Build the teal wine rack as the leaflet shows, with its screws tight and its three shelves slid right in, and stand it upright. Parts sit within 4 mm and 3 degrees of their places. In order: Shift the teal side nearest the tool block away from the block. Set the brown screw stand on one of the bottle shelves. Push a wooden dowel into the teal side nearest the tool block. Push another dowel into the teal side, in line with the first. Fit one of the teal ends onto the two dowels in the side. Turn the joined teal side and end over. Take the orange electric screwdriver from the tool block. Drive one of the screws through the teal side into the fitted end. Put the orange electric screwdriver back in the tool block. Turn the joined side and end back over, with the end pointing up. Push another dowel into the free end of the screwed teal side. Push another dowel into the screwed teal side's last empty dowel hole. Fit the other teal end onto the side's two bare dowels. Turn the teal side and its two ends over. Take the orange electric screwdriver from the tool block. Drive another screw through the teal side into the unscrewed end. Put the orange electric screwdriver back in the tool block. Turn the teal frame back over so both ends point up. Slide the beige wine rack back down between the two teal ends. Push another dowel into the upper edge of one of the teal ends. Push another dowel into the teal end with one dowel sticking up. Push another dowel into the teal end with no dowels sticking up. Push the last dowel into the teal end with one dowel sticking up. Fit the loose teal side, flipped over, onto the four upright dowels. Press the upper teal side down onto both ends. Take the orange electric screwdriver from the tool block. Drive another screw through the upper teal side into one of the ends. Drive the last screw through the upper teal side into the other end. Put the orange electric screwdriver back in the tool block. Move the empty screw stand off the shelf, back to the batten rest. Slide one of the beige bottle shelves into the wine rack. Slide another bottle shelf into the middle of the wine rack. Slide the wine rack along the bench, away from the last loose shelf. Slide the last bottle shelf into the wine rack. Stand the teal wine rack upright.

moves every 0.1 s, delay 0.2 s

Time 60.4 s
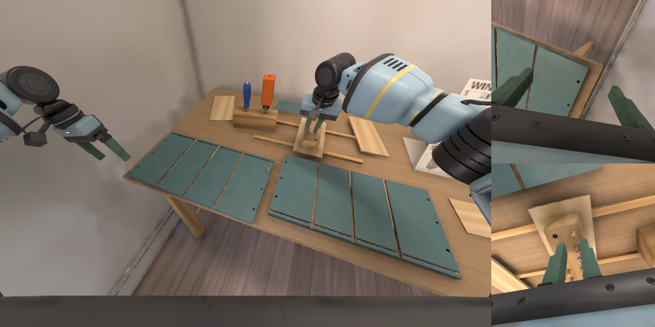C550 R562597367506598516406500535020e594544290 L402594330525597493407526526110e368542259 E500550

R500513500
R500509500
R500506500
R500503500
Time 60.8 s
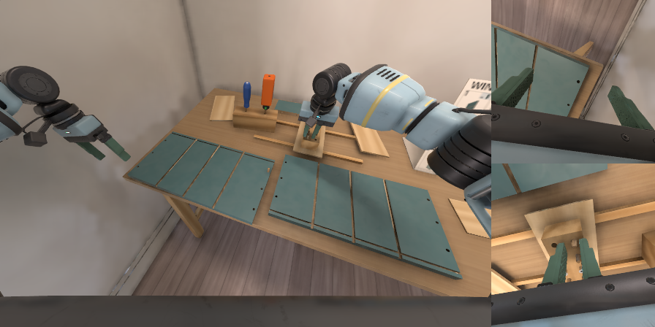C550 R562602367506598516406500535020e594547290 L402594330525597493407526526110e368542259 E500550

hold
hold
R500500500500500500480
hold
hold
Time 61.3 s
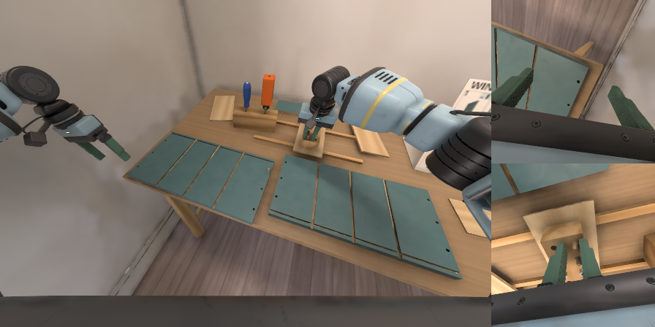C550 R562603367506598516406500535019e594547290 L402594330525597493407526526110e368542259 E500550

hold
hold
hold
hold
